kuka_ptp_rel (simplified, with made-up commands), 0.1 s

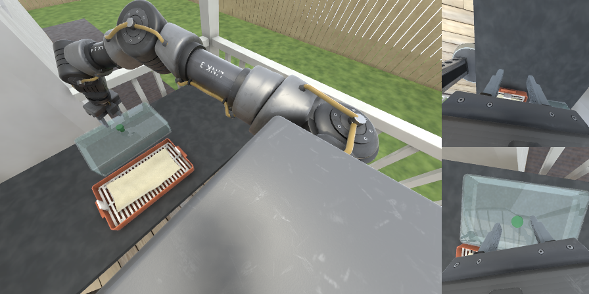R joints 101 -3 -127 49 -49 20 -46, 735 -57 151, 31 12 -94, 34 -94 -1, 61. L joints 121 45 -126 108 -71 16 55, 500 358 201, 0 0 -100, 100 -7 0, 50. Torso joints 733. Base. Camera 97 -50 615, 37 -39 -84, -73 -68 0

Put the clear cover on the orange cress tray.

R: PTP_REL {A1 -0.03, A2 -0.14, A3 -0.09, A4 -0.16, A5 -0.02, A6 0.03, A7 -0.03}
L: PTP_REL {A1 0.04, A2 0.08, A3 -0.02, A4 -0.04, A5 -0.04, A6 0.03, A7 -0.12}
